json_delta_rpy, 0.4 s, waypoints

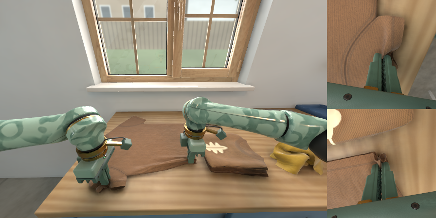R 577 -106 801, -1 -1 -100, -100 -2 1, 4. L 498 187 803, 0 0 -100, -100 1 0, 3. Base. Head 0 26. Camera 280 0 1160, 90 0 -44, 0 -100 0

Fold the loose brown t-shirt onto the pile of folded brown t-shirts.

{"right": {"position": {"x": -23.5, "y": -1.9, "z": 0.9}, "rotation": {"roll": 0.0, "pitch": 0.1, "yaw": 0.0}, "grip": 0.00}, "left": {"position": {"x": -23.6, "y": 0.2, "z": 1.1}, "rotation": {"roll": 0.0, "pitch": 0.1, "yaw": -0.1}, "grip": 0.00}, "base": {"forward": 0.0, "left": 0.1, "turn_left": 0.0}}
